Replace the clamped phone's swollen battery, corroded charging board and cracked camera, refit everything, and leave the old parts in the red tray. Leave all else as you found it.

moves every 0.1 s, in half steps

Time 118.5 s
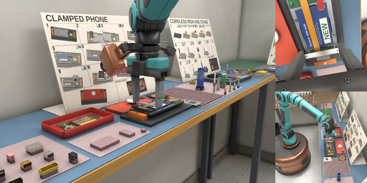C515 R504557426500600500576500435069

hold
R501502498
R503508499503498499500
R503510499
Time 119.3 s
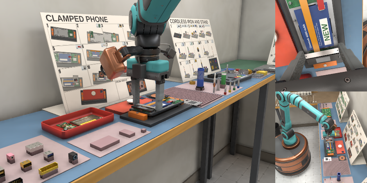C515 R504558426500600501577501436069

hold
R501502498500500500510
R501502498500500500506
hold
hold
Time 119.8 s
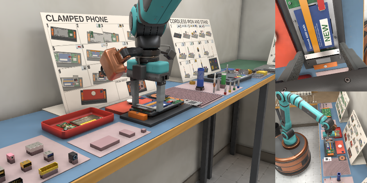C515 R504559426500600501577501436075

hold
hold
R501488498498502499500
R500480496
R500480496
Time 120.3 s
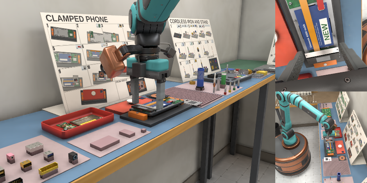C515 R504557426500600500576500435075

hold
R501494498
hold
hold
R501496498499500502460
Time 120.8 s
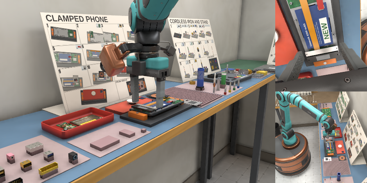C515 R504557426501600500576500435075

hold
hold
hold
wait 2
R501502498
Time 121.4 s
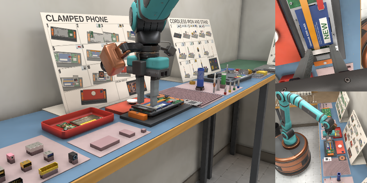C515 R504557426500600500576500435035

R501508498
R501516498
R501518498
R501516498
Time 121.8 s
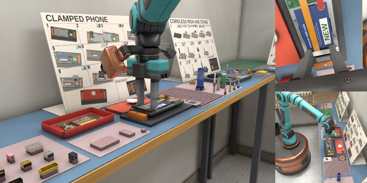C515 R504558426500600500576500435035

R501516498
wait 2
R503496499
R507478503
R532468522
R560464543503500499540
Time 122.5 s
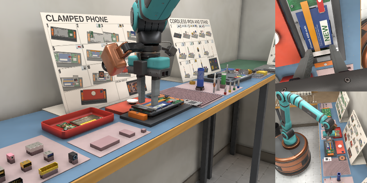C515 R505556427500600500576500436035

R583476561
R591488568
R594494572500500500500
R592500571
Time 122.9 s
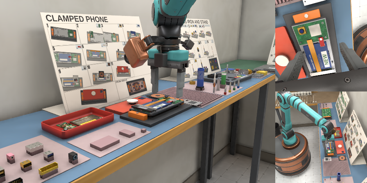C515 R519553438500600500576500435075

R589506568
R582518563
R561528545
R539532527
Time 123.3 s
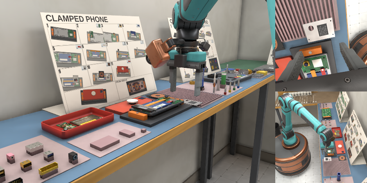C515 R534555451499600500576500436075

R516522509
hold
hold
R501498498
hold
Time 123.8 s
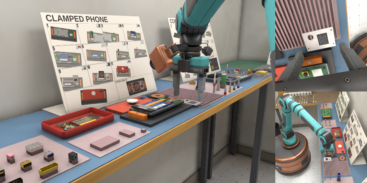C515 R537559453500600500576500436075

R501500498
R501510498
R501522498
R501528498
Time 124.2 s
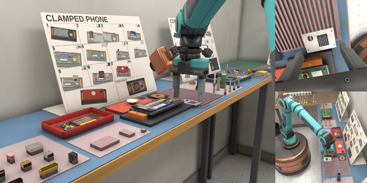C515 R537561453500600500576500436075

R501522498
R501512498
hold
hold
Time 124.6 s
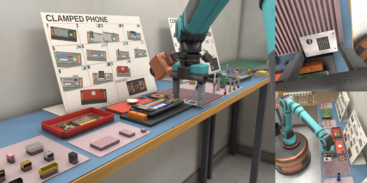C515 R537565453500600500576500436075

hold
R501496498500500500483
hold
hold
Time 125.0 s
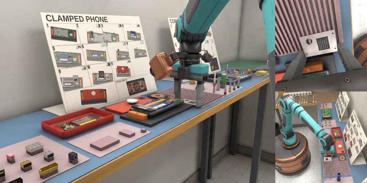C515 R537565453500600500576500436065

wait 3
R500478496500500500504
R496456494
R474436485
R449434472
